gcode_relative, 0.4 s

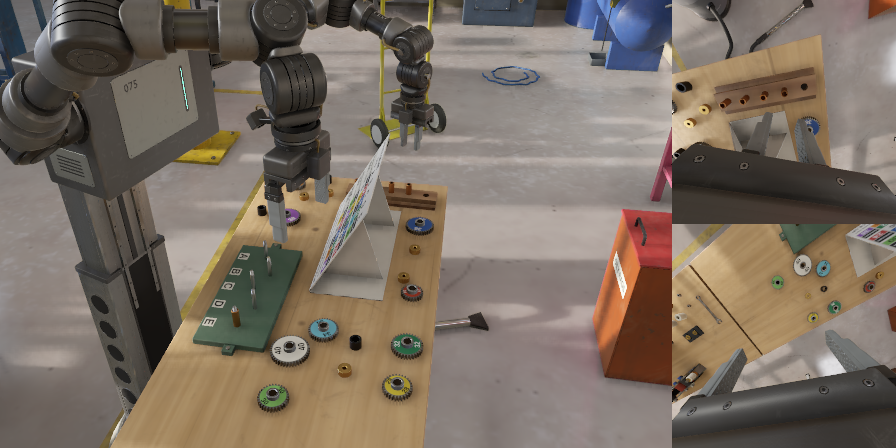R 601 -196 474, 0 0 -100, 0 100 0, 110. L 446 606 193, 0 -1 -100, 99 -14 0, 33. Base. Camera 1039 -846 988, -42 71 -56, 87 49 -2

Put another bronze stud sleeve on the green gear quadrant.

T2 G91 G1 X-0.6 Y4.9 Z-75.9
